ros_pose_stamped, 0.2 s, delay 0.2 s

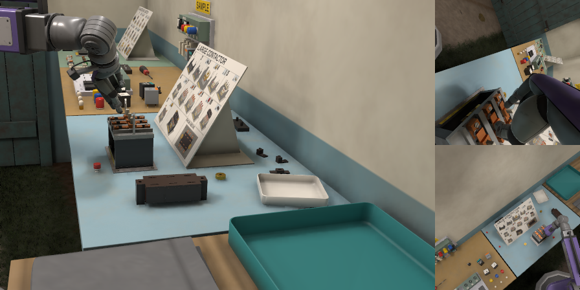R 553 51 147, 36 21 -91, -58 81 -4, 11, tips 15 26 122, 15 68 123, 6 36 87, -9 32 79, -19 32 70. Base. Camera 894 -1112 479, -6 94 -34, 100 8 5
pose: {position: {x: 0.5531, y: 0.0508, z: 0.1475}, orientation: {x: -0.302, y: 0.928, z: 0.046, w: 0.212}}
gripper: {position: 0.0109}
thumb: {thumb_x: 0.0153, thumb_y: 0.0264, thumb_z: 0.1222}
index: {index_x: 0.0151, index_y: 0.0684, index_z: 0.1230}
middle: {middle_x: 0.0062, middle_y: 0.0362, middle_z: 0.0868}
ring: {ring_x: -0.0089, ring_y: 0.0316, ring_z: 0.0785}
little: {little_x: -0.0185, little_y: 0.0321, little_z: 0.0704}
base: {forward: 0.0000, left: 0.0000, turn_left: 0.000}

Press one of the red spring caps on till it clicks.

pose: {position: {x: 0.5358, y: -0.0470, z: 0.0884}, orientation: {x: -0.249, y: 0.948, z: 0.056, w: 0.189}}
thumb: {thumb_x: 0.0154, thumb_y: 0.0264, thumb_z: 0.1222}
index: {index_x: 0.0151, index_y: 0.0685, index_z: 0.1228}
middle: {middle_x: 0.0062, middle_y: 0.0363, middle_z: 0.0869}
ring: {ring_x: -0.0090, ring_y: 0.0316, ring_z: 0.0774}
little: {little_x: -0.0182, little_y: 0.0323, little_z: 0.0708}
